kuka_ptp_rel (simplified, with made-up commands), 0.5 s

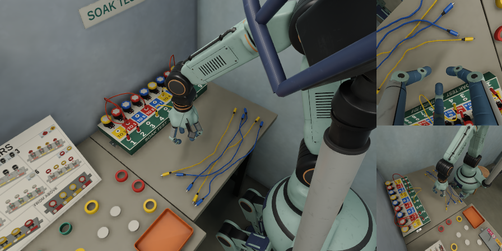R joints -16 4 119 -4 46 -8, 360 102 108, 2 1 -100, 90 44 2, 36, tips 0 -27 147, 21 12 146, -23 13 147. Torso joints 169. Base. Camera -1 489 781, 43 -49 -76, -77 -64 -3

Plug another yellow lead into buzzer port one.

PTP_REL {A1 -10.92, A2 6.34, A3 -4.32, A4 -2.52, A5 -1.76, A6 32.56}
GRIP(35.6)
